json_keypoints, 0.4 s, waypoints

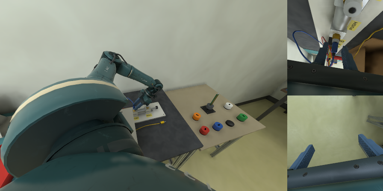R 275 -511 358, 0 0 -100, 0 100 0, 110. L 293 477 95, -67 23 -71, -32 -95 0, 34. Base. Head 55 41. Camera 78 70 586, 44 62 -65, 82 -57 0
{"right": {"points": [274.8, -510.7, 478.2, 274.8, -575.7, 358.2, 274.8, -445.7, 358.2]}, "left": {"points": [373.3, 449.7, 180.1, 284.5, 451.5, 95.1, 301.8, 502.3, 95.0]}, "base": [0.0, 0.0, 0.000], "head": [0.961, 0.708]}

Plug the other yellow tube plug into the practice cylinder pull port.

{"right": {"points": [274.7, -510.8, 477.9, 274.7, -575.8, 357.9, 274.6, -445.8, 357.9]}, "left": {"points": [373.6, 428.1, 231.3, 319.0, 411.3, 122.4, 337.4, 461.6, 118.6]}, "base": [-0.1, 0.0, 0.000], "head": [0.959, 0.708]}
